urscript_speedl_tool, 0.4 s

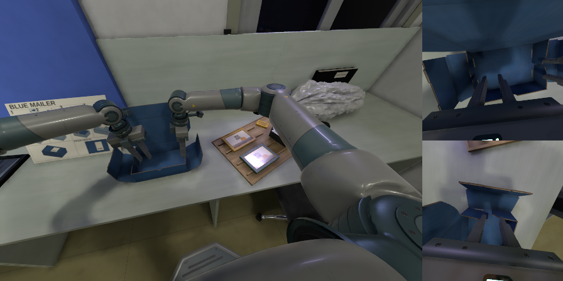R -139 534 444, -7 99 -9, 25 -7 -97, 39. L -310 529 401, 13 99 3, 96 -13 24, 31. Base. Head -20 46. Camera 612, 0 72 69, 100 0 0

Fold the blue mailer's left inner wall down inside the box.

speedl(in_tool([0.000, 0.000, 0.000, 0.00, 0.00, 0.00]), a=5) # right
rq_move(174) # right
speedl(in_tool([0.014, -0.204, -0.171, -0.19, 0.00, 0.01]), a=5) # left
rq_move(242) # left
set_base([0.000, 0.000, 0.000])
set_head([0.00, 0.00])
